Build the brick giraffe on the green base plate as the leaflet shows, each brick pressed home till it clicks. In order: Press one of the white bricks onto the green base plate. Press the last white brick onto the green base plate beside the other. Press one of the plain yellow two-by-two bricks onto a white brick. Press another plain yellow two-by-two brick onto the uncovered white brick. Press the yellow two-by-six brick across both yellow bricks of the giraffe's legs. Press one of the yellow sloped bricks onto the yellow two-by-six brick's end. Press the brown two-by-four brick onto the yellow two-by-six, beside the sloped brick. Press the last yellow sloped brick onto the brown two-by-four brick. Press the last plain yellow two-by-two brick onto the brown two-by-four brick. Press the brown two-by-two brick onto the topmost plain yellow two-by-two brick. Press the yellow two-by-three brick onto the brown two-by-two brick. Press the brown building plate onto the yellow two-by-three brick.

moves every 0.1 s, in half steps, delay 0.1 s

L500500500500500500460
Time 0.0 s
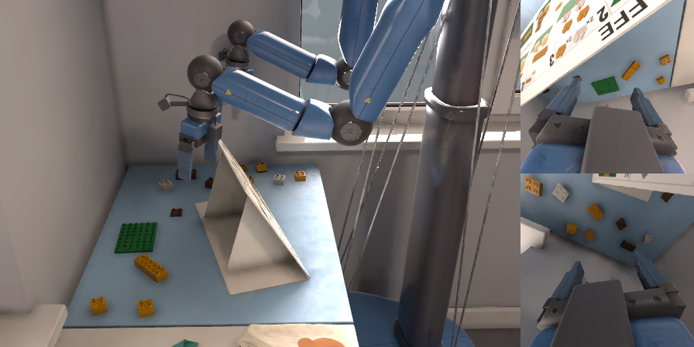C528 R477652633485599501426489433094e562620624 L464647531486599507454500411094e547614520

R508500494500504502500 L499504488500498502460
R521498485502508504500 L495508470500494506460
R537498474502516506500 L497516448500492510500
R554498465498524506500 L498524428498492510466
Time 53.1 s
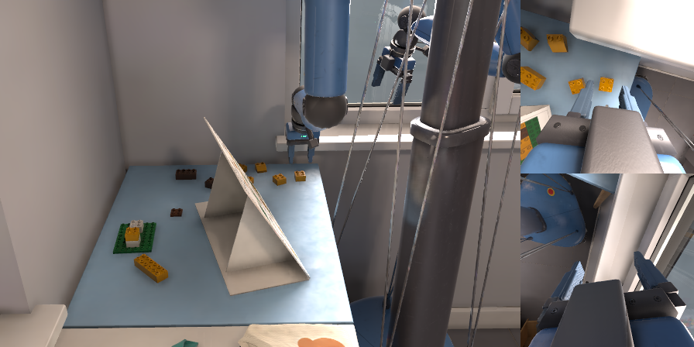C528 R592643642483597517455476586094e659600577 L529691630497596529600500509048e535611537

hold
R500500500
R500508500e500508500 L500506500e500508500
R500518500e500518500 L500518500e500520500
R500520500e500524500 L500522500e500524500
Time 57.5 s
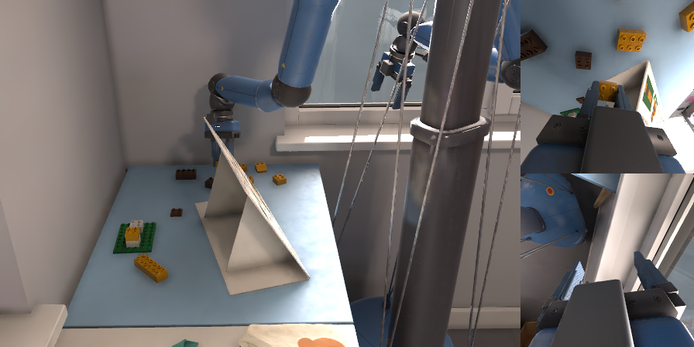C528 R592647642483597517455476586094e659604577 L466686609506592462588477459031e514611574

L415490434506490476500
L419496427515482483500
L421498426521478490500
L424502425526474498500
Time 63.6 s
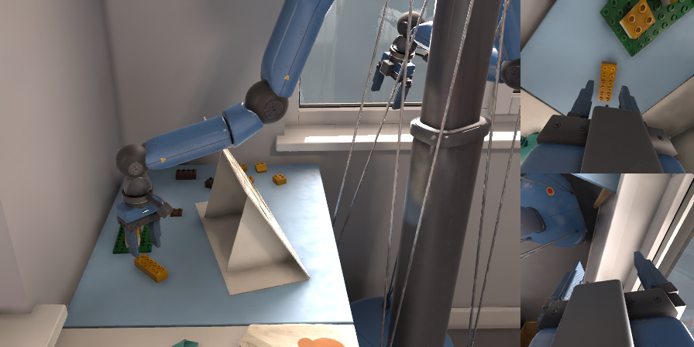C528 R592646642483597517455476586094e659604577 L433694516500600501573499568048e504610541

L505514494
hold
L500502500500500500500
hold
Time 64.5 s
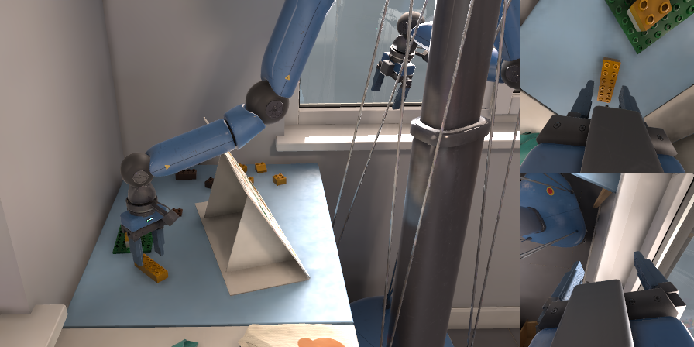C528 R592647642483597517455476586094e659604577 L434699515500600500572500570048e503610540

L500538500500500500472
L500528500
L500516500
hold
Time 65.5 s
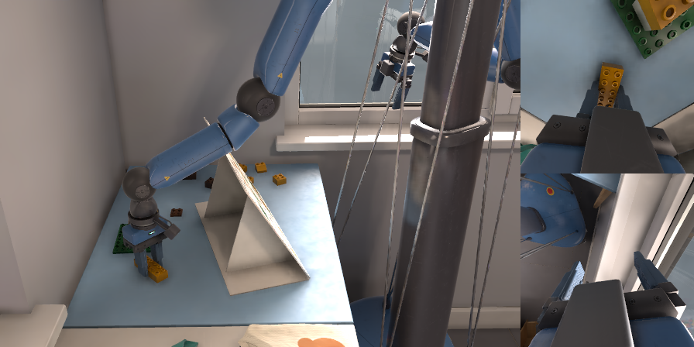C528 R592646642483597517455476586094e659604577 L434706515500600500572500570031e499608539

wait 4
L498484499
L495468502
L488454510501506498500
L480444521501514498500
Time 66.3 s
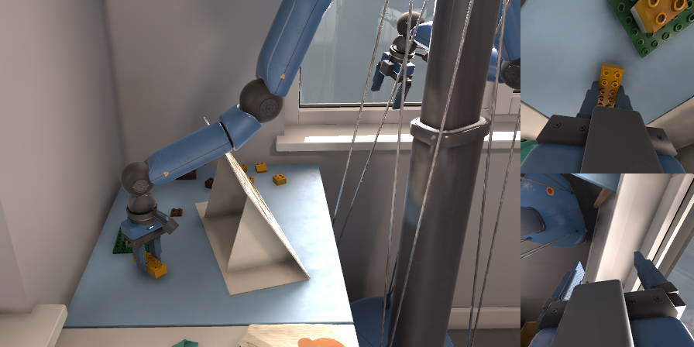C528 R592646642483597517455476586094e659604577 L432700516501600500573499568031e501609540

L472440533499522502500
L465446545499530506500
L459454567498542508500
L455462587499550506500
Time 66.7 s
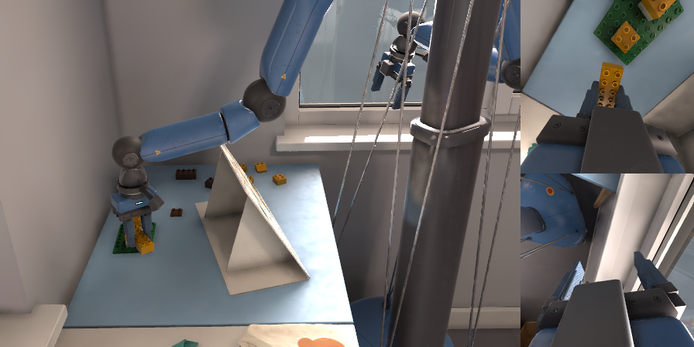C528 R592646642483597517455476586094e659604577 L425688526497600499587503549031e502610544

L460476590498550504500
L470490584500546500500
L480508569500538496500
L487520552500528496500
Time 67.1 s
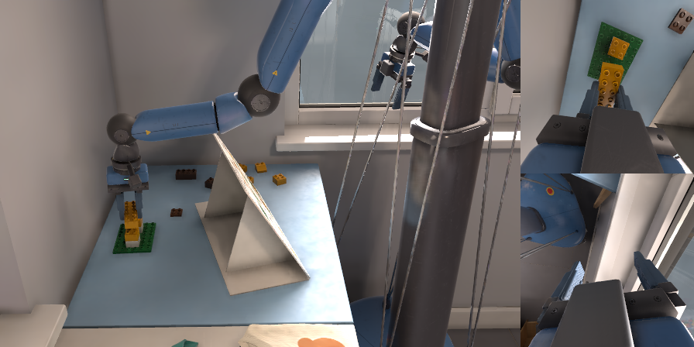C528 R592647642483597517455476586094e659604577 L418686545497600499599503517031e497608550

L494522533500518496500
L498520517502510496500
L501518507501504498500
L502514501
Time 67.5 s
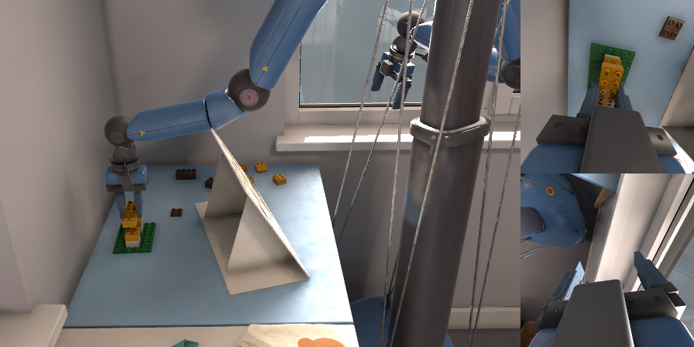C528 R592646642483597517455476586094e659604577 L417691550500600500600500507031e493606551

L500508500500500500500
hold
hold
hold
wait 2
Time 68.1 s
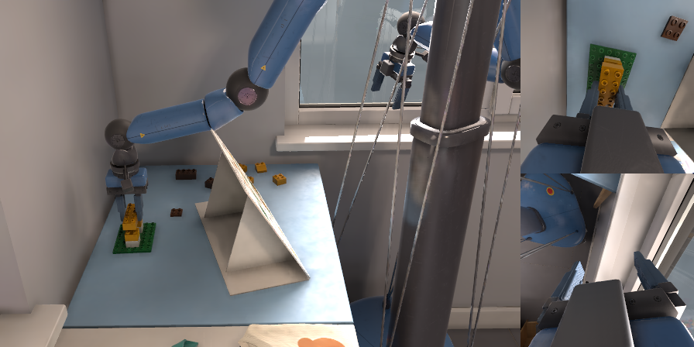C528 R592646642483597517455476586094e659604577 L417692550500600500600500507031e493606551

hold
L503504499
L503510499
L503510499
L500506500
L500506500
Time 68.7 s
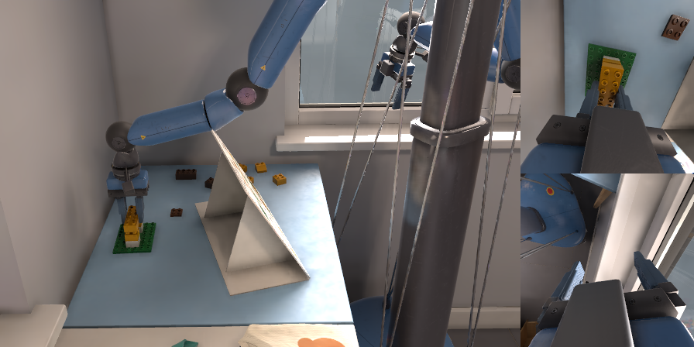C528 R592646642483597517455476586094e659604577 L418693550500600500600500507031e492606551

L500506500
L500510500
L500516500
L501522498
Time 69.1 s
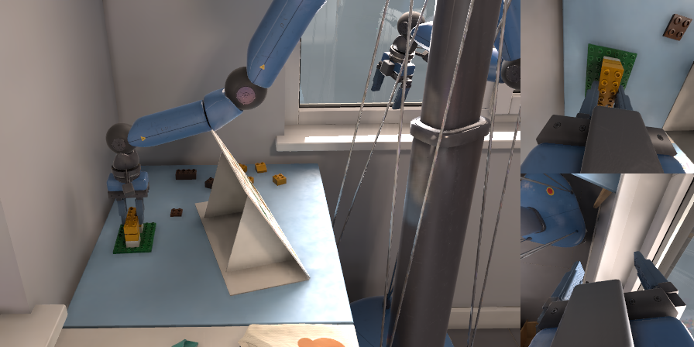C528 R593646642482597517455476586094e659604577 L418694550500600500600500507031e491605551

L501526498
hold
L502522501499500497500
hold
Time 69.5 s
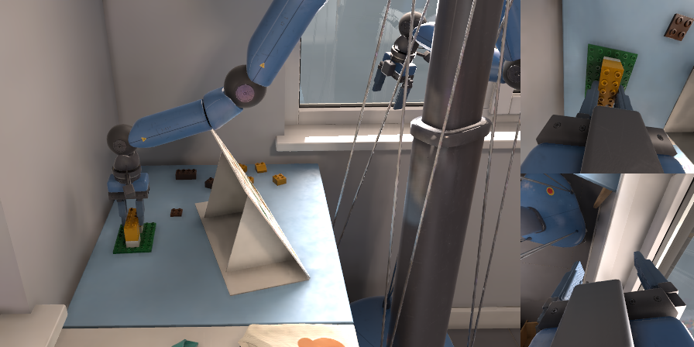C528 R593647642482597517455476586094e659604577 L418695550499600500600501507031e490605551

hold
hold
L501510498500500500510
L500502500498500499507
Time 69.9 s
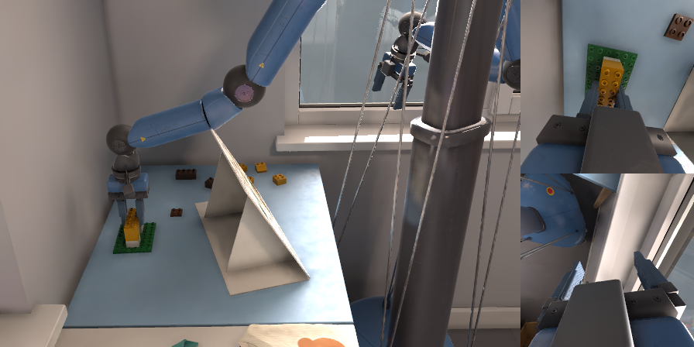C528 R593647642482597517455476586094e659604577 L418695550500600500600500507031e490605551

L500500500
L500498500500500500500
hold
hold
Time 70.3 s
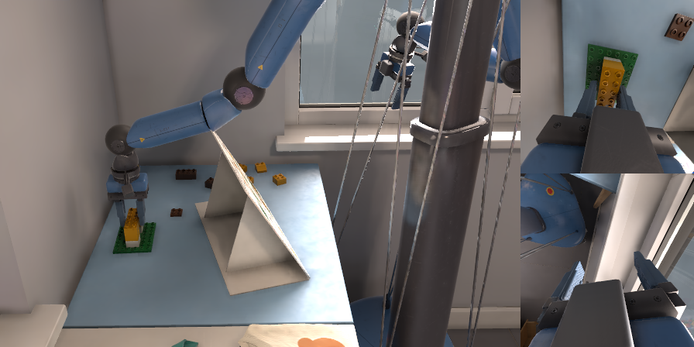C528 R592646642483597517455476586094e658604577 L417695550500600500600500507038e491605551

hold
hold
L498502499
hold
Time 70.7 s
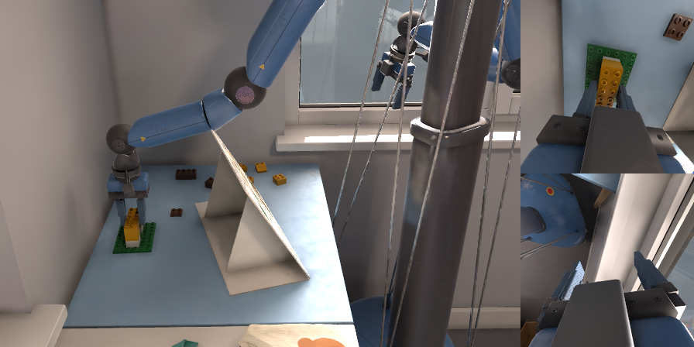C528 R592646642483597517455476586094e659604577 L418695550500600500600500507038e491605551

L500496500500500500510
L500482500
L502468505500502500500
L505464516498504499500
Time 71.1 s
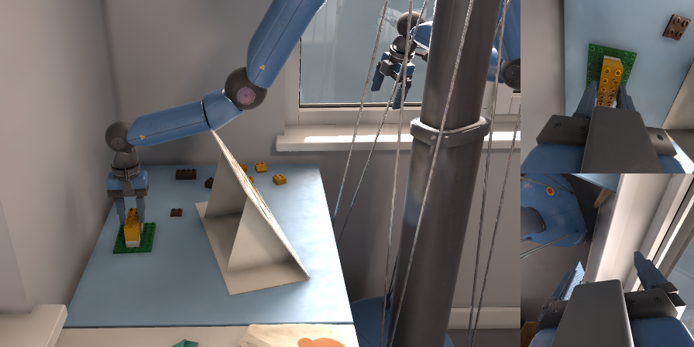C528 R592646642483597517455476586094e659604577 L417691550500600500600500507038e493606551

L514466530496506498500
L523466552496512498500
L537468573496518495500
L548476590494522495500
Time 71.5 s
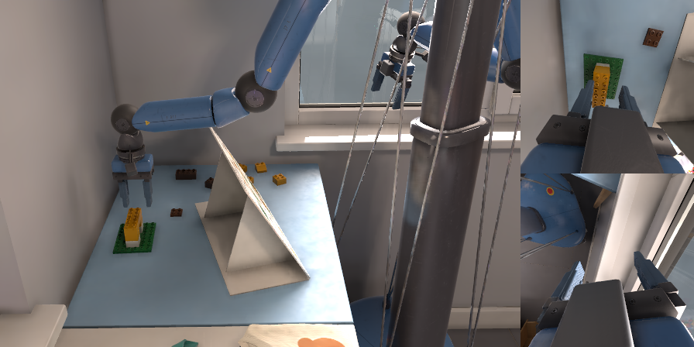C528 R592646642483597517455476586094e659604577 L423684561502600496600498498048e500609555

L556488601492524494500
L562496606492528494500
L565498610492530494500
L568502609490528493500
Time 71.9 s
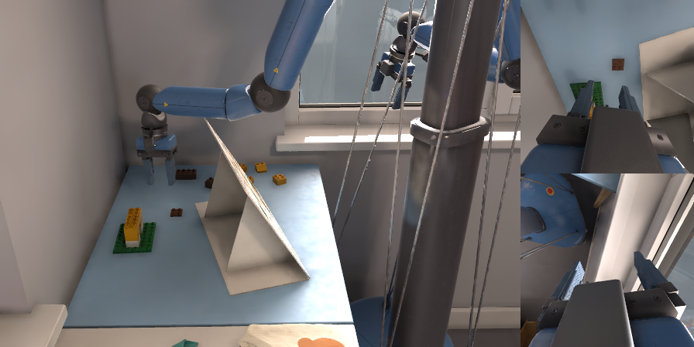C528 R592646642483597517455476586094e659604577 L436682584504599489597493477048e507611562

L570506608490526493500
L574508606490524497500
L576510602491520504500
L583514597496508512500
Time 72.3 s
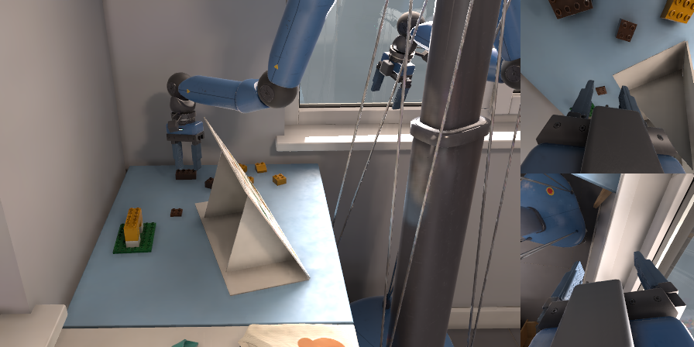C528 R592646642483597517455476586094e659604577 L452683608502598480591490461048e512611570

L588518590505496516500
L593522586519482519500
L597522582533466519500
L600522576545454512500
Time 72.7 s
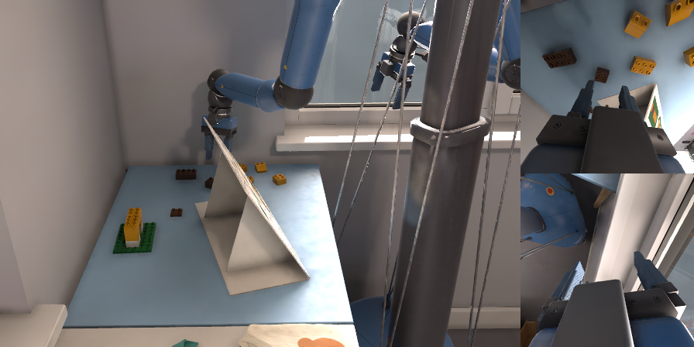C528 R592647642483597517455477586094e659604577 L473688627490599491596507473048e523614568

L599518569554446505500
L591516560554446496500
L578516549548452489500
L558514536538464488500
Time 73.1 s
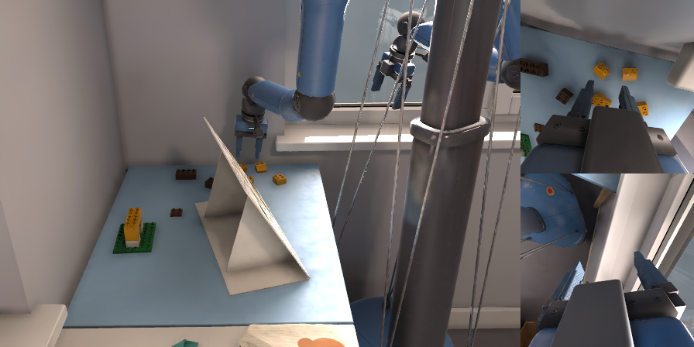C528 R593646642483597517455476586094e659604577 L493692640488597523599509514048e532616556

L539512525528474490500
L522512514518484491500
L511512505510492494500
hold
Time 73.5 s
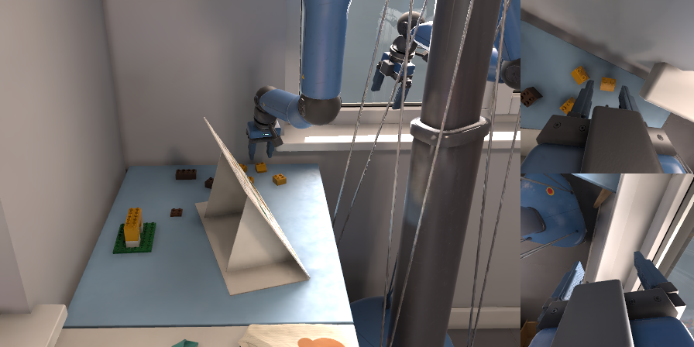C528 R592646642483597517455476586094e659604577 L499694644490593535596500528048e534616553

L502502501
hold
hold
hold
L500514500
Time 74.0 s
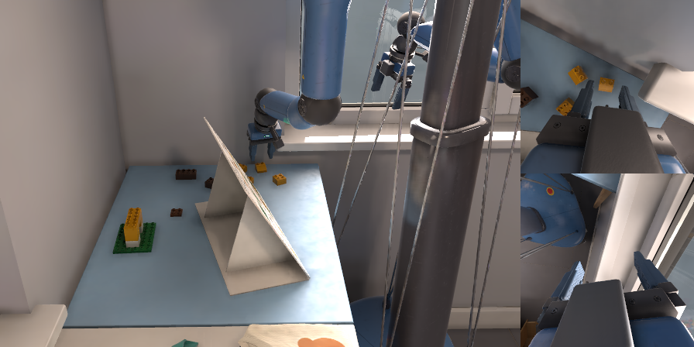C528 R592646642483597517455476586094e659604577 L499695644490593536596500528048e534616553

L500532500
L500540500
L500538500500500500472
L500528500
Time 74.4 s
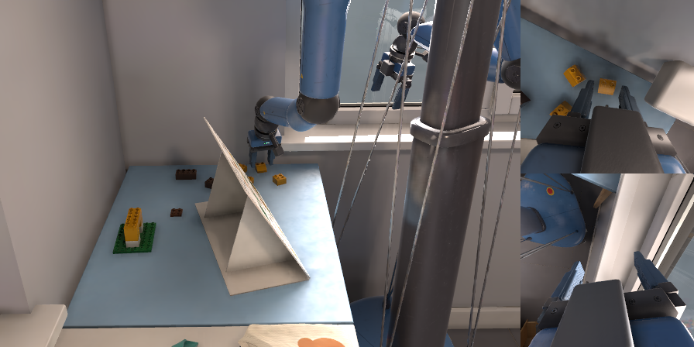C528 R592646642483597517455476586094e659604577 L499703644490593536596500528048e533616555

L500516500
L500506500
hold
hold
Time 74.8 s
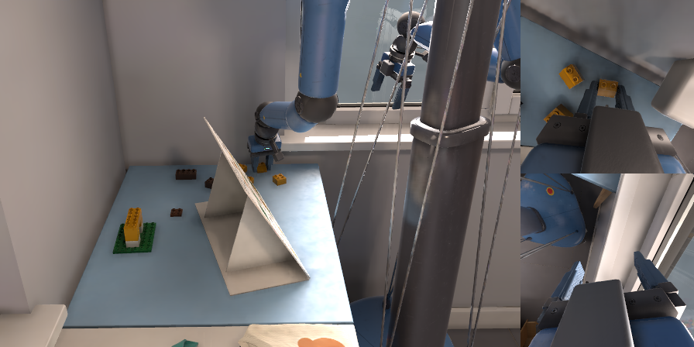C528 R592646642483597517455476586094e659604577 L499705644490593536596500528031e533616556

L500500500500500500490
L500500500500500500490
L500500500500500500490
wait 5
L498484499499500502500
L494470499496504503500
L480466492490514506500
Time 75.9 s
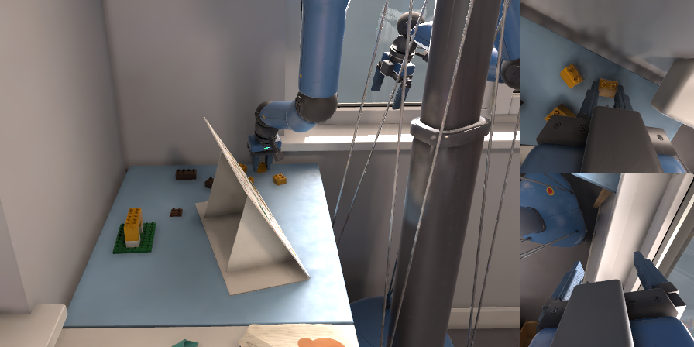C528 R592647642483597517455476586094e659604577 L499702644489593535596501528031e533616555

L464466482481524511500
L447464468469536513500
L430464457458546512500
L415466443452552507500
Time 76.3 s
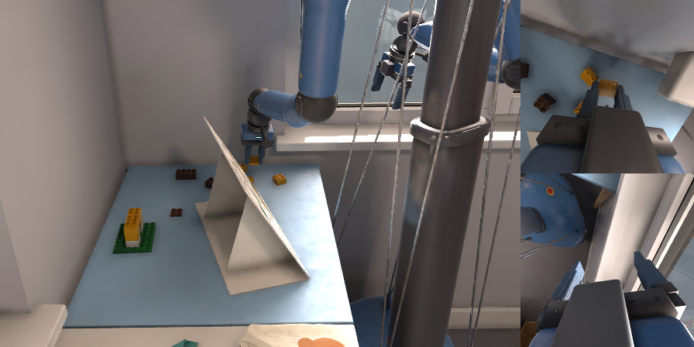C528 R592646642483597517455476586094e659604577 L490695639488597521599511504031e531616559

L406470429446552499500
L403472418450546488500
L404472412457538478500
L411474407471524474500
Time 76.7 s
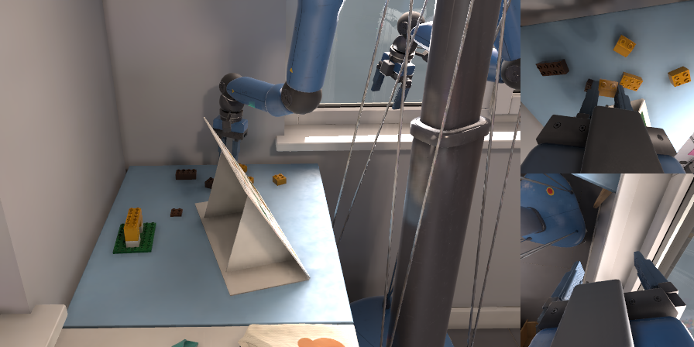C528 R592647642483597517455476586094e659604577 L469688623495599488594501465031e519613570

L416476405486508475500
L421480401499496479500
L427482397510488485500
L433486394515482492500
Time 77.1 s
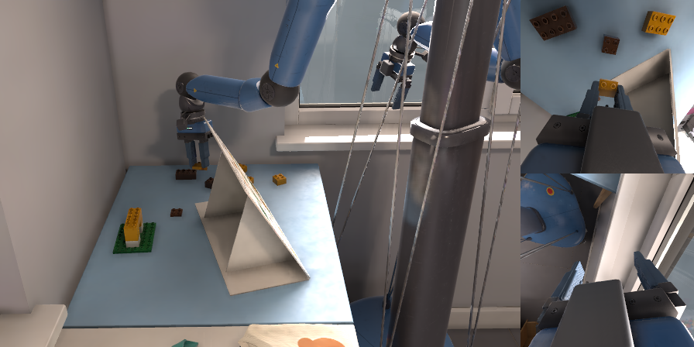C528 R592647642483597517455476586094e659604577 L451683602512598481590482462031e509611568

L436488393519478498500
L439492392520476501500
L439494392521474502500
L440494395524474506500
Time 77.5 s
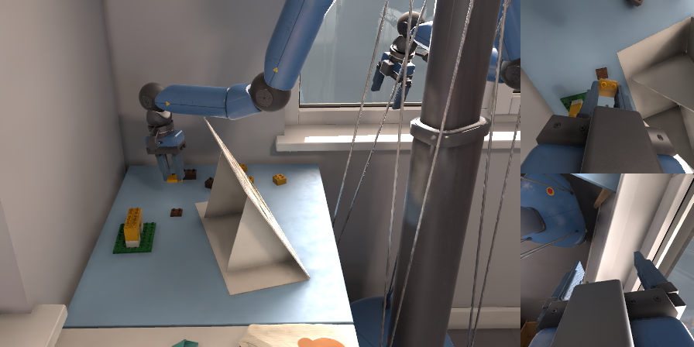C528 R592646642483597517455476586094e659604577 L437681578516599499596484475031e503610558

L441494396528472507500
L445496397529472508500
L449498402529472510500
L459506418524476510500
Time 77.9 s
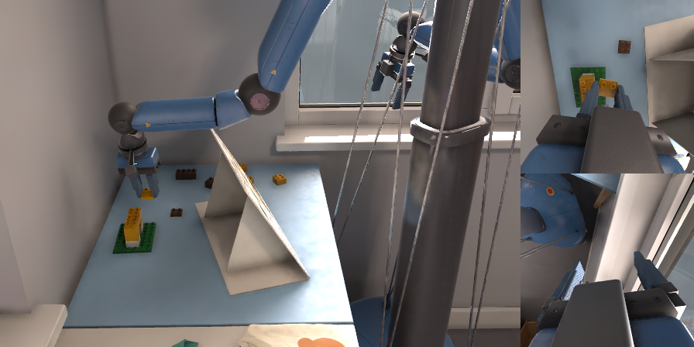C528 R592646642483597517455476586094e658604577 L424680555508597524600493493031e497608547

L469514434520482510500
L480516456512486508500
L489514474506490505500
L497514489
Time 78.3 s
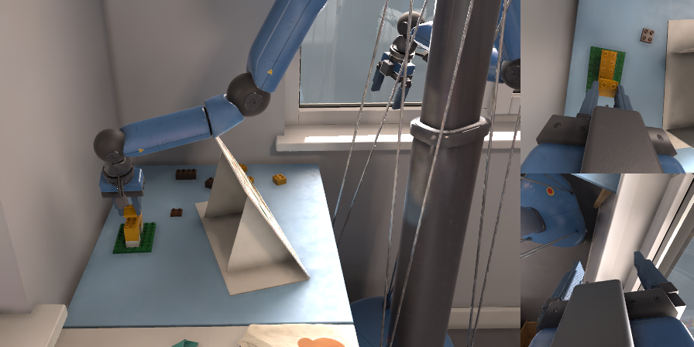C528 R592646642483597517455476586094e659604577 L418683542498593537600500506031e493605540

L497512496
L500508500
hold
L500500500
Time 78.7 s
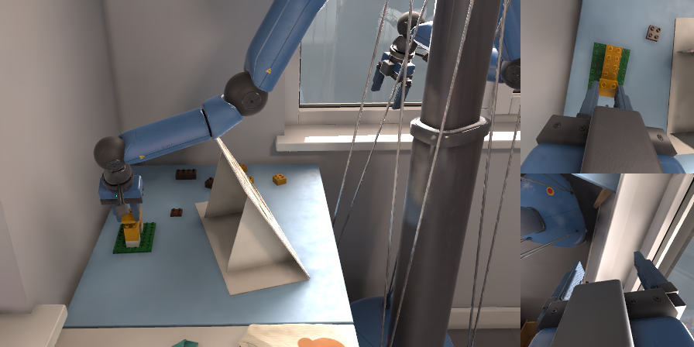C528 R592647642483597517455476586094e659604577 L418685541497593537600500507031e492605540

hold
hold
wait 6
L502506501
L503512504
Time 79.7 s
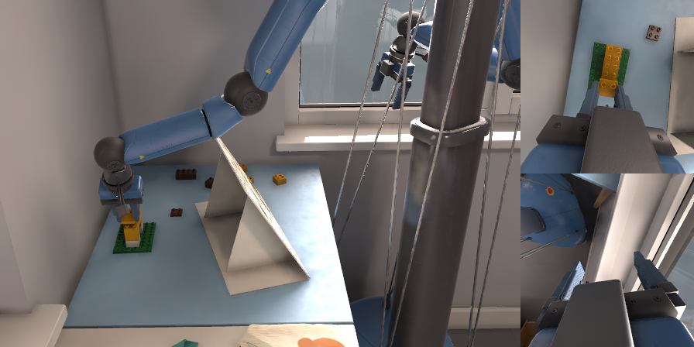C528 R592646642483597517455476586094e659604577 L418685541497593537600500507031e492605540

L501510503
L502506501
L500504500
L500506500
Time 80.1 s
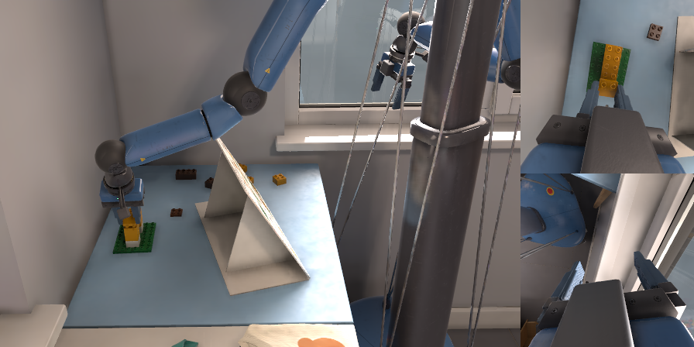C528 R592646642483597517455476586094e659604577 L418688541497593537600500507031e492604540

L500510500
L502514501
L502518501
L502520501
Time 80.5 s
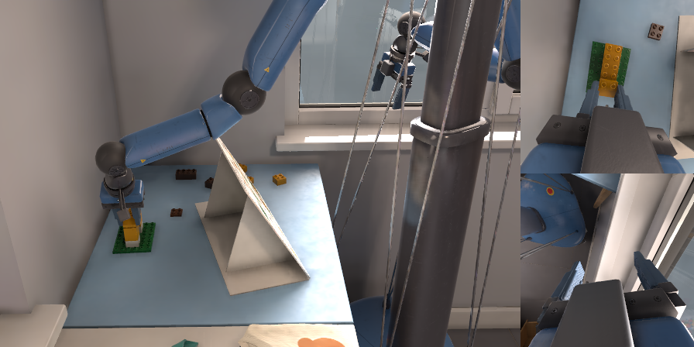C528 R593647642482597517455476586094e659604577 L418689541497593537600501507031e490604539

hold
hold
hold
L502508501498500499510
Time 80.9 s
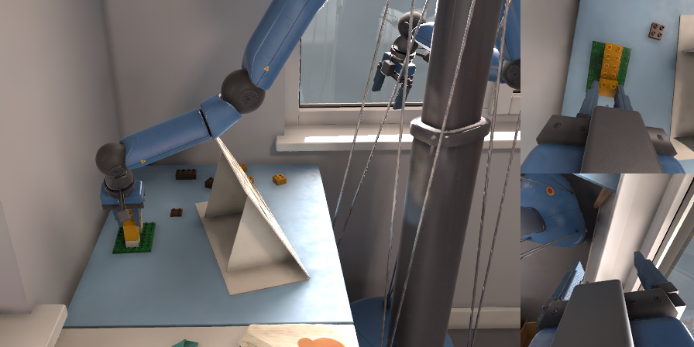C528 R593647642482597517455476586094e659604577 L418689541497593537600500507031e490603539

L503500499498500499507
hold
hold
L502498501500500500500
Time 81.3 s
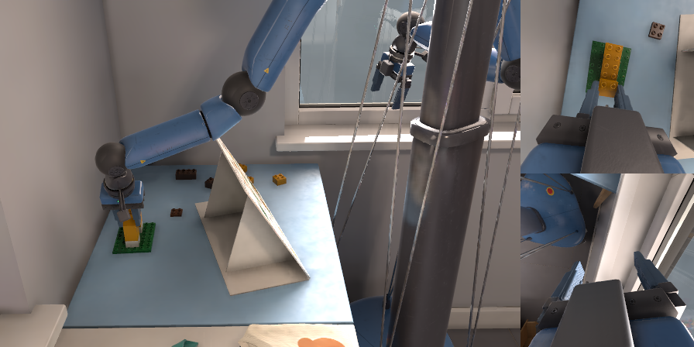C528 R592646642483597517455476586094e658604577 L418689541497593537600500507038e491604540

hold
hold
hold
L499484502500500500510
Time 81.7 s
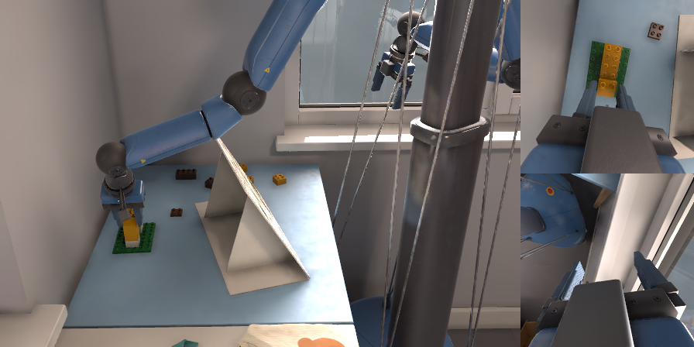C528 R592646642483597517455476586094e659604577 L418689541497593537600500507038e491604540

L498468504500502500500
L501466512495508502500
L503470524488514505500
L508476549482524509500
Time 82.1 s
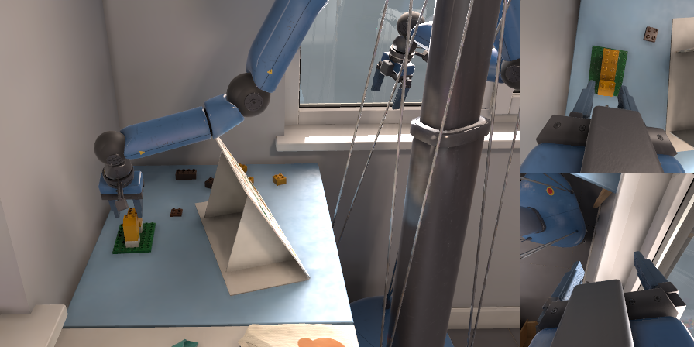C528 R592646642483597517455476586094e659604577 L418682544497594533600502501048e495607543

L514482573476534512500
L518490592472544515500
L520496605471550517500
L522500615474554516500
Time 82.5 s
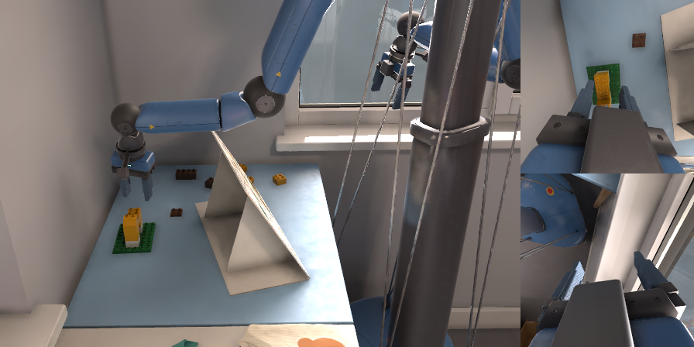C528 R592646642483597517455476586094e659604577 L421679560495598517596509474048e502610550

L525504621479556514500
L527506622481556511500
L527508622482554509500
L529512623484554510500
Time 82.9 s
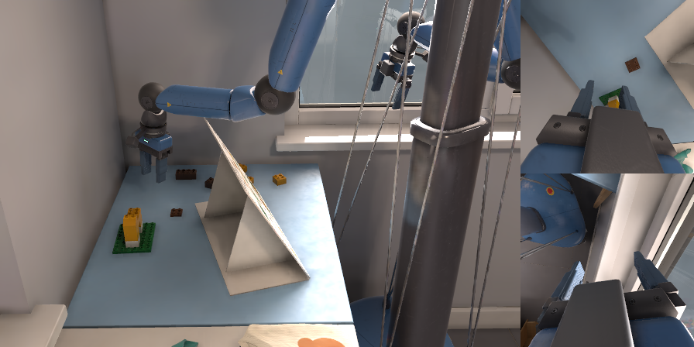C528 R592646642483597517455476586094e659604577 L428680590489599501571509431048e509612562

L529516623486554511500
L533522620484556514500
L531528615485556517500
L528534602488552519500
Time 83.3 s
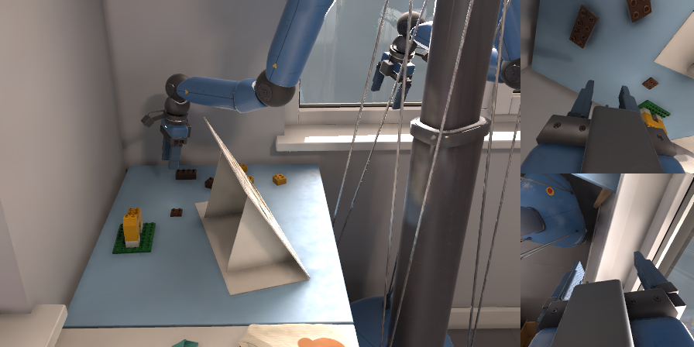C528 R592647642483597517455476586094e659604577 L434685617477597496535504406048e509610572

L526536585490544520500
L521532565494536517500
L515526546496526512500
L508518524498516508500
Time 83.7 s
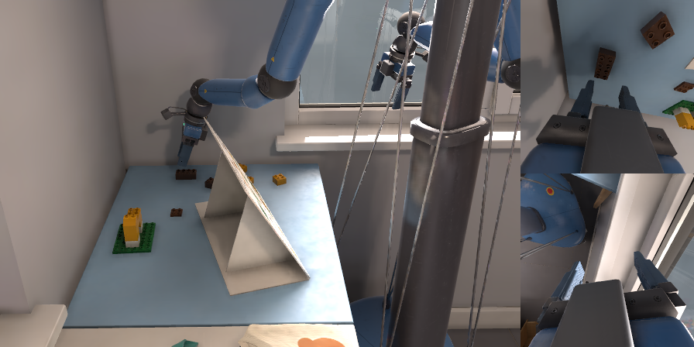C528 R592647642483597517455476586094e659604577 L439692631465594497509500400048e510609578

L503512511500508504500
L502508501
L500502500
hold
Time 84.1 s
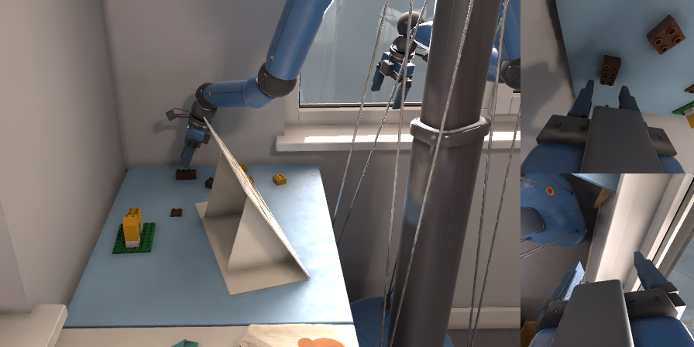C528 R592646642483597517455476586094e659604577 L440694634463593499503500400048e510608579

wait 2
L503516499
L503532499
L502540501
L499538502500500500472
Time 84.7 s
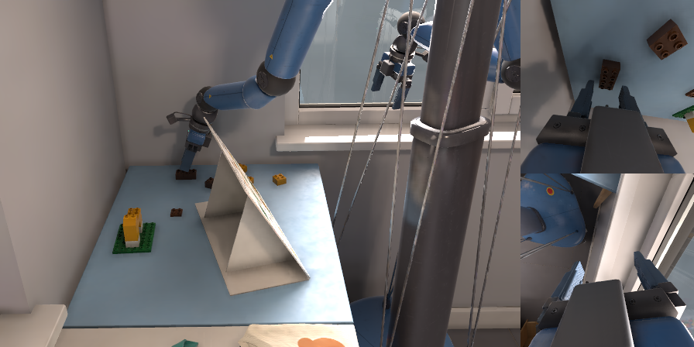C528 R592646642483597517455476586094e659604577 L440699634463593499504500400048e508607582

L500530500
L500516500
L503506499
hold
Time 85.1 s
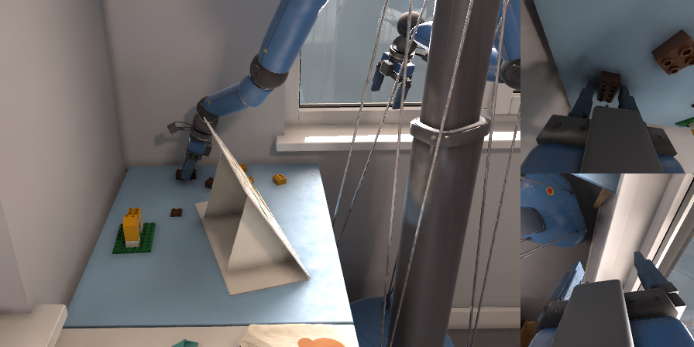C528 R592647642483597517455476586094e659604577 L440705634463593499504500400032e505605585

L501500498
L500500500500500500490
L500500500500500500490
hold
hold
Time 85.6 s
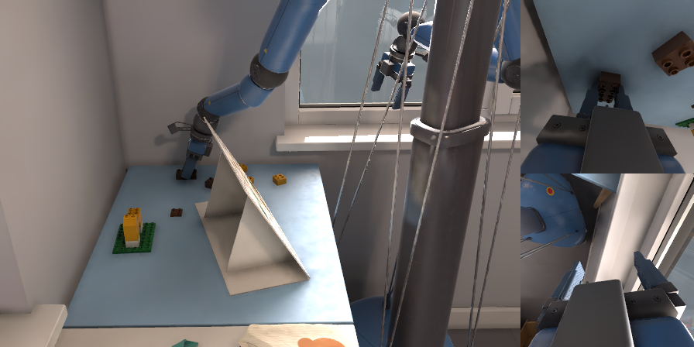C528 R592647642483597517455476586094e659604577 L440705634463593499504500400031e506605585

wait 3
L498488499
L495472497500496500500
L488460485502484496500
L482452466504472493500
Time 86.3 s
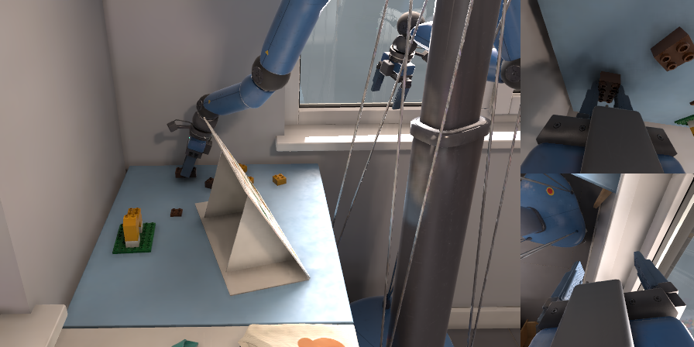C528 R592647642483597517455476586094e659604577 L439701633463593498506500400031e507607582

L475444444507458490500
L470440424509444487500
L464444405512434486500
L458452389514426487500
